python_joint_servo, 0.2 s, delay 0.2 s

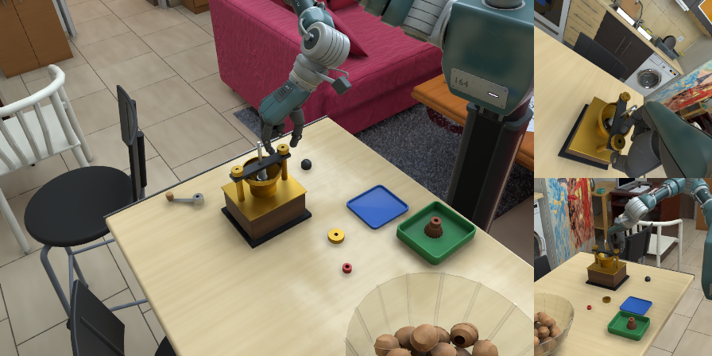R joints 126 52 -121 123 69 -76 90, 512 -176 173, -1 -1 -100, 95 -31 0, 20, tips 15 23 124, 15 72 125, 6 43 73, -10 40 63, -22 39 59. Torso joints 679. Camera 1013 424 796, -45 -59 -67, -76 65 -7
arm.servo_j([2.198, 0.912, -2.109, 2.144, 1.212, -1.323, 1.568])
arm.gripper.move(0.020)
arm.move_thumb(0.015, 0.023, 0.124)
arm.move_index(0.015, 0.072, 0.125)
arm.move_middle(0.006, 0.043, 0.073)
arm.move_ring(-0.010, 0.040, 0.063)
arm.move_little(-0.022, 0.039, 0.059)
torso.move(0.679)

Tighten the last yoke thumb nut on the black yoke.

arm.servo_j([2.173, 1.106, -2.094, 2.061, 1.492, -0.914, 0.547])
arm.gripper.move(0.010)
arm.move_thumb(0.015, 0.029, 0.125)
arm.move_index(0.016, 0.065, 0.126)
arm.move_middle(0.006, 0.043, 0.074)
arm.move_ring(-0.010, 0.041, 0.066)
arm.move_little(-0.021, 0.039, 0.059)
